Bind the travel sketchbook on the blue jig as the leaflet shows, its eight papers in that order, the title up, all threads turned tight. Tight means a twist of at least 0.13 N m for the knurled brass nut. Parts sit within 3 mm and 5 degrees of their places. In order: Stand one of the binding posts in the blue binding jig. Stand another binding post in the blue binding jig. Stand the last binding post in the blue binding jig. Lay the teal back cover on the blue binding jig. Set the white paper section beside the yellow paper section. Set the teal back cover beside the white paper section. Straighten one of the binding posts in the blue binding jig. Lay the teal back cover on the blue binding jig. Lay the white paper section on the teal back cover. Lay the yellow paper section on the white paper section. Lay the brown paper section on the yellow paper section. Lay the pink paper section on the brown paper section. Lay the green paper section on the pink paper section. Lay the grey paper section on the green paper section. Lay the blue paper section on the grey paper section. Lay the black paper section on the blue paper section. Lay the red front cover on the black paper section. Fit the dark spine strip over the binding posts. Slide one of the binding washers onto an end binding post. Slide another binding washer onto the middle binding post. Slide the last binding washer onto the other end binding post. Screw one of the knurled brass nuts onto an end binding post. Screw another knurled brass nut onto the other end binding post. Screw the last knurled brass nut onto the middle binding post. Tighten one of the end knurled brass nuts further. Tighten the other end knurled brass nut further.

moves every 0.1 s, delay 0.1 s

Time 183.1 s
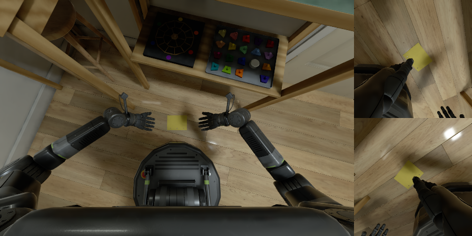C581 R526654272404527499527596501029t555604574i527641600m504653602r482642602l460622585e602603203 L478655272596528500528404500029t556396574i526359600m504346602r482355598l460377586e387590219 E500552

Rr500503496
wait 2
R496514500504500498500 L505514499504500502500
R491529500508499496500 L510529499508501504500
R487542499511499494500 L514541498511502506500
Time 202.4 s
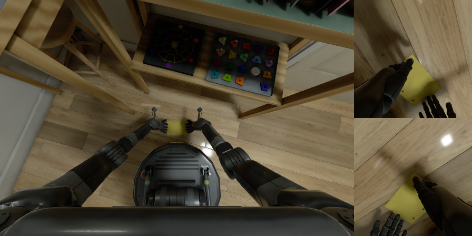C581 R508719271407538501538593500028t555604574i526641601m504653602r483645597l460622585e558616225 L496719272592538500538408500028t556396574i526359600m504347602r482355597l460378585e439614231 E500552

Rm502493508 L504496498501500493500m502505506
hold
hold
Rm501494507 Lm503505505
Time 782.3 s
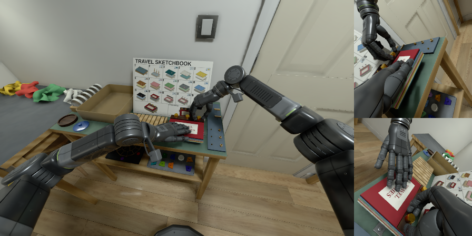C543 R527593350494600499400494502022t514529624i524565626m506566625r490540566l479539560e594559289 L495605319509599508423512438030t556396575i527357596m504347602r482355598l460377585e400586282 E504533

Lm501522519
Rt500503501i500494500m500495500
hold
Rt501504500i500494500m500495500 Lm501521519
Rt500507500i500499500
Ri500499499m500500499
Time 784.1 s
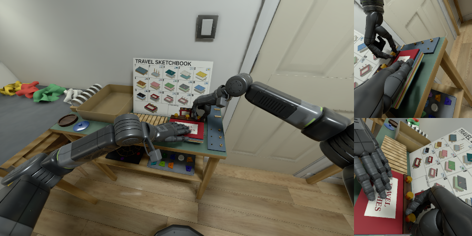C543 R527594350494600499422496563008t509535623i524557625m506560626r490540559l479540553e604556284 L495605319509599508423512438030t556396575i527357596m504347602r482355598l460377585e400586282 E504533

R502500502499533500500
R502500502499523500500t514522492i497491496m499485493r499501499l500501499
R502499501499518500500t516522492i497490496
R502499500500517500500
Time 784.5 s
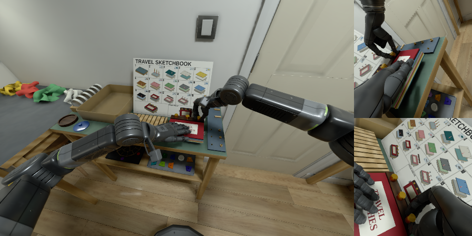C543 R527594350494600499452498588007t507536623i525557625m507560625r490541557l479541551e606551283 L495605319508599508423512438030t556396575i527357596m505347602r482355598l460377585e400586282 E504533

R500499500500497500500t517522491i497488495r500501499l500501499 Lm500521518
hold
Rt517522491i496486494m499489495r500502499l500501500
hold
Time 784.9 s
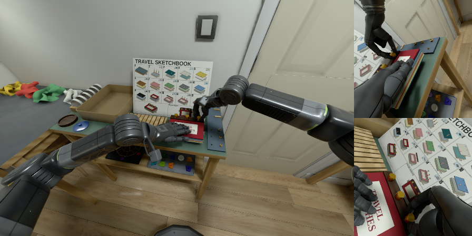C543 R528594351494600499452498588006t512537623i526559626m506556624r490542556l478542550e605551283 L495605319509599508423512438030t556396575i527357596m504347602r482355598l460377585e399586282 E504533

Rt504520492i496485495
R499499499
Rt504521492 Lm501521518
hold
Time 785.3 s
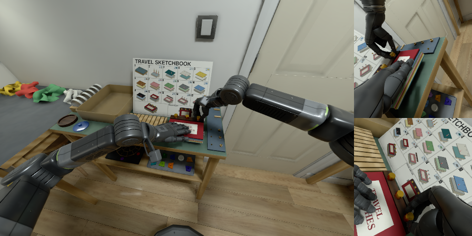C543 R528594351494600499452498588004t512538623i526560626m506554624r490544556l478542551e606551283 L495605319509599508423512438030t556396575i527357596m504347602r482355598l460377585e399586282 E504533

hold
R500499500 Lm501521518
hold
Rt507521492m499493496
hold
Rt506518493i495485495m499494497
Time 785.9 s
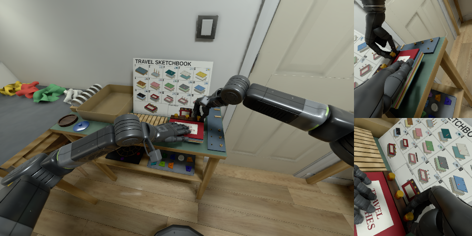C543 R528594351494600499452498588005t512538623i527561627m506554624r490544556l478542551e606552282 L495605319509599508423512438030t556396575i527357596m504347602r482355598l460377585e400586282 E504533

R498500499t502508498i498494498m500499500
R496500498t500499500i500500499m501503502
Ri501503500m501505501
R496500498500498500500t500498500i501501500m501504501 Lm501521519
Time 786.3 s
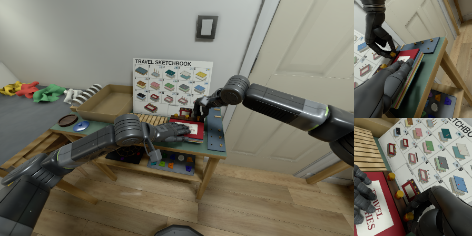C543 R528594351494600499452498588001t512539623i526559626m506551622r490544556l478542551e606551283 L495605319508599508423512438030t556396575i527357596m504347602r482355598l460377585e400586282 E504533

R495499498501485500500t500499500i500501501m501504502
R495499498502468500500t500497500i500503500m501507502 Lm501520518
R495499498502455501500t501491500i499508499m501514503r500498503l500499501
R494499498502451501500t503491501i498506499m500517504r500499503l500498505 Lm501519517
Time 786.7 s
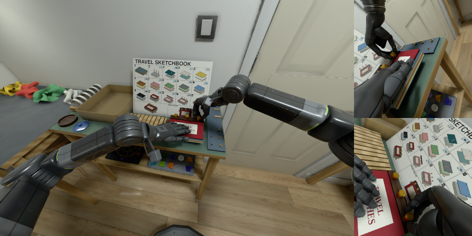C543 R528594351495600500438497578007t511536623i527563627m506552622r490544556l478542551e606553282 L494605319509599509423512438030t556396575i527357596m504347603r482355598l460377585e399586282 E504533

R493499497503449501500t503494501i497504499m500518504r500498506l500499503
R496499498503448501500t502499501i498499500r500499503l501498505
R499500498503455501500t501500501i499497500m500499500r500497504l501499504 Lm501518517
R500500499502473501500m500495499r500498504 Lm501518517
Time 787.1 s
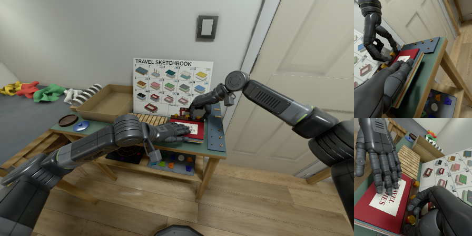C543 R526593350495600499403495525027t515528624i524568625m506571626r490541561l478540555e599558287 L495605319509599508423512438030t556396575i527357596m505346602r482355598l460377585e400586282 E504533

Rt500501500 Lm501518517
Rl500500502 Lm500519517
Rm500499500r500501501
Rr500501501
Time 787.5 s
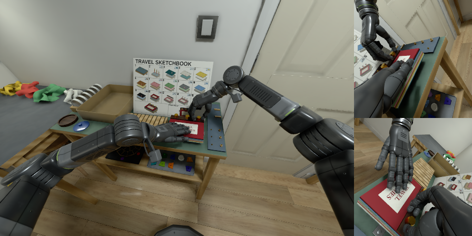C543 R526593350494600500400494501023t516528625i524566626m506566625r490539565l479539559e594559289 L495605319509599508423512438030t556396575i527357596m505346602r482355598l460377585e400586282 E504533

R503501501t499500500r500501501
R505501502
R505501502
Rt498498500 Lm500519516
Rt498497500
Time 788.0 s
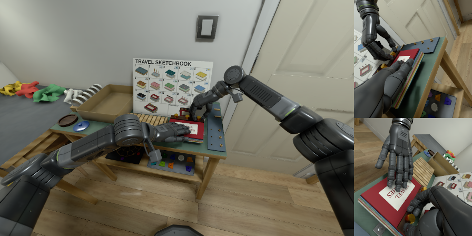C543 R527593351494600500400494501020t516530624i524566626m506565625r490540566l478539560e594559289 L495605319509599508423512438030t556396575i527357596m505346602r482355598l460377585e400586282 E504533

Lm500520516
Rt498496501 Lm500520517
R501500500t499498501 Lm500521517
Lm500520517
Rt499497501
hold
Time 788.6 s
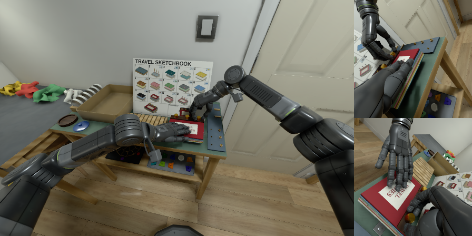C543 R527593351494600500400494501021t515530624i524566626m506565625r490540566l478539560e594559289 L495605319508599508423512438030t556396575i527357596m504347601r482355598l460377585e400586282 E504533

hold
Rt500504500i500495500m500496500
Lm501519518
Rt500505500i500494500m500496500
R500500500t500505500i500499500m500500501 Lm501520518
Rt500505500m500501500 Lm500521519
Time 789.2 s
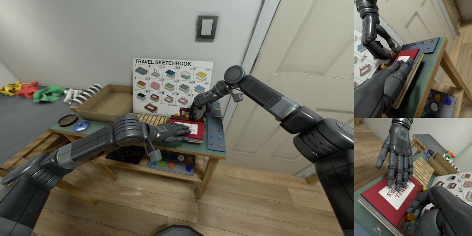C543 R527593351494600500400494501014t515533625i524562626m506562625r490540566l478539560e594559289 L495605319508599508423512438030t556396575i527357596m504346601r482355598l460377585e400586282 E504533

Rt500507497i499495498m500496498l500500499
Rt501516494i498489496m500492496r500500497l501500497
Rt502523490i498485495m499488495 Lm501521518
R500500500499508500500r500500497e508496496 Lm501520517
R500499500498525500500r500500497l501500498
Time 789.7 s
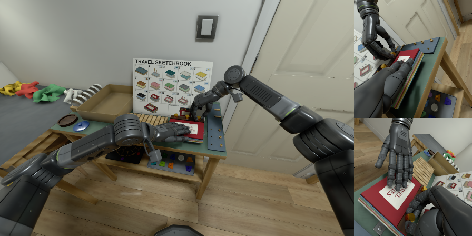C543 R527593351494600500400494501011t515535624i524560625m506561624r490540564l479539558e594559289 L495605319509599508423512438030t556396575i527357596m504346602r482355598l460377585e400586282 E504533

R500499499498539500500m500492497l501500498 Lm500520517
R500499499498546500500t504522491r500500497l500500498
R500499500498548500500m500491496r500500497l500500498
R500499500497549500500t507519493i496490496m500492496l500500498
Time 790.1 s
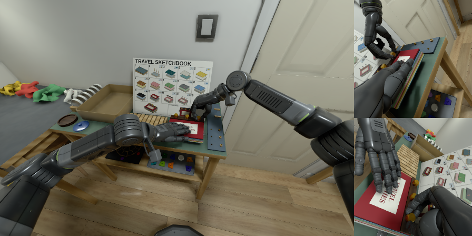C543 R527593350494600499409495541009t511536623i525559625m506560625r490540561l479539555e602557285 L495605319509599508423512438030t556396575i527357596m504347602r482355598l460377585e400586282 E504533

R500499501497548500500t509515495i497492497m500493497r500501497l500501498
R500499502497549500500t512518494i497492497m500491496l500501498e497481502
R500499502498541500500t513520492i497489496m500489495
R500498501499525500500t514521492i497488496r500501499l500501499 Lm501521518
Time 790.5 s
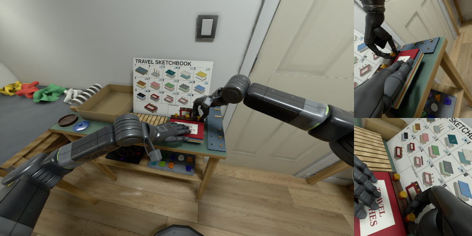C543 R527594350494600499450498587008t509537623i525559625m506560624r490541558l479540553e606551283 L495605319509599508423512438030t556396575i527357596m504346602r482355598l460377585e400586282 E504533

Ri496487495m500494497l500501499
Rt515521492i496486495m499495498r499501499
hold
Rt512517494i498488496m500499500r500501499 Lm501520517
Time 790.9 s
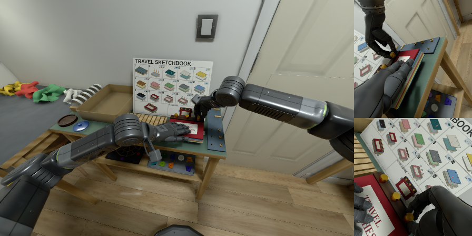C543 R528593351494600500470498595006t510537623i524560626m506555622r490542557l478541551e604549283 L495605319509599508423512438030t556396575i527357596m504347602r482355598l460377585e399586282 E504533

Rt505507498i499495498r501500500
Rt500499500i500500499m501501500
Rt500499500i500501500m500502500
R498499499500498500500t500501500i500499500m500501500
R498499499500484500500t501500500i499500500m500501500e504497497
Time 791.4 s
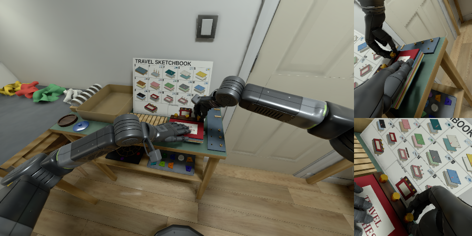C543 R528593351494600500470498596009t509535623i524562626m506556622r491542556l478541551e604549283 L495605319509599508423512438030t556396575i527357596m504347602r482355598l460377585e399586282 E504533

R499500499501468500500t502498500i500503500m500504500
R499499499502457500500t502495500i500505500m500506500
R499499499503453501500i500505499m501506500
R500499500503452501500i500502500m501504500
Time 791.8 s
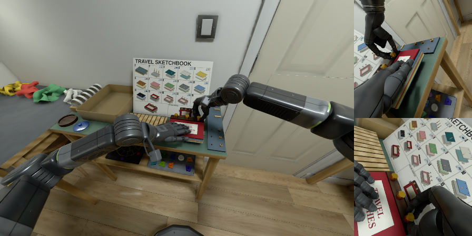C543 R527593351495600499441498581014t510533623i524564626m506560623r491542556l478541551e606549282 L495605319509599508423512438030t556396575i527357596m504347602r482355598l460377585e400586282 E504533

R501500500503451500500m500501501r500500501l500500501e481528512
R501499501504447500500t502499500i500499500r499499502l500499504e467532518
R500500499503451501500t504499501m500501502r499499506l500499503
R500500499502468501500i500499500r499499504l501498505
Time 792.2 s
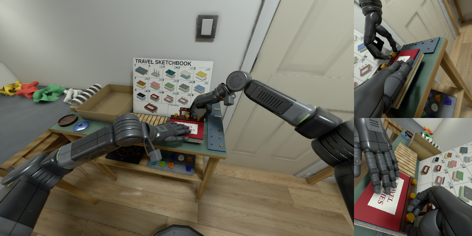C543 R527593351495600499405495529020t510530623i524567626m506563623r491541557l478541552e600559286 L495605319509599508423512438030t556396575i527357596m504347602r482355598l460377585e400586282 E504533

R500500499t503499501l500500503
Rr500500502l500500503 Lm500520517
Rl500500502
Rt501499500r500500502l501499502
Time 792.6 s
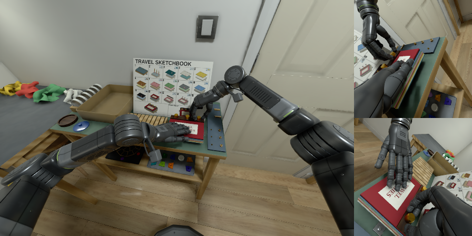C543 R527593351494600499400494502021t514529624i524566626m507564625r490540562l478540557e593561289 L495605319509599508423512438030t556396575i527357596m505347602r482355598l460377585e400586282 E504533

Rr500500502
Rt501498500r500500502
R500501500
Rr500500501
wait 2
R500500499t501498501m499501501
R500499498r500500501
hold
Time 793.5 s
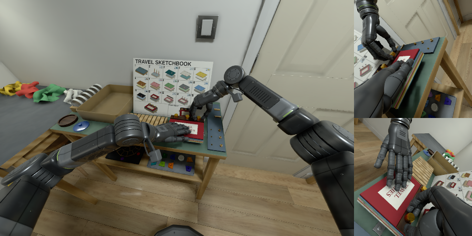C543 R527593351494600499400494502022t515528624i524566626m506565625r490540565l479539559e593561290 L495605319509599508423512438030t556396575i527357596m504347602r482355598l460377585e400586282 E504533

Rl500500501
Rt501498500 Lm500520518
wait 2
Rt500505500i500494500m500494500
hold
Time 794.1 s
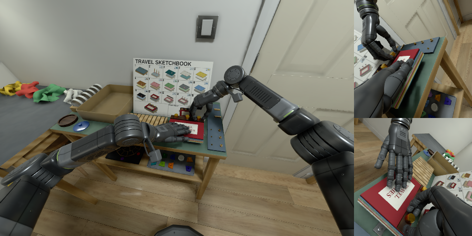C543 R527593351494600499400494502024t516527625i524565626m506565626r490540566l479539560e593561289 L495605319509599508423512438030t556396575i527357596m504346602r482355598l460377585e400586282 E504533

Rt499506500i500494500m500494500
Rt499506499i500495499m500499499
Rt500505500i500499500
Rt500505499i499496499m500496498
Rt501513496i498492498m500491497r500500497l500500498 Lm501521518
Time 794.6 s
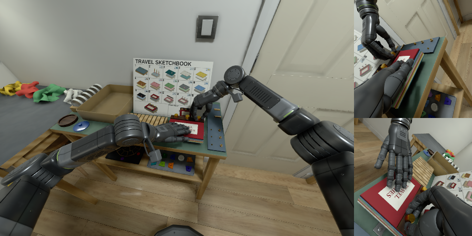C543 R527593351494600499400494502013t515533625i524560626m506562626r490540566l479539560e593561289 L495605319509599508423512438030t556396575i527357596m504346602r482355598l460377585e400586282 E504533

Rt502516494i498489496m500489496l501500497
R500500500499509500500r500500497
R500500500498526500500t502517494i498489496m500489496r500500497l501501497
R501499499498541500500i498491497r500500497 Lm500521518
R501499499498547500500t503518494m499490496r500500497l500500498
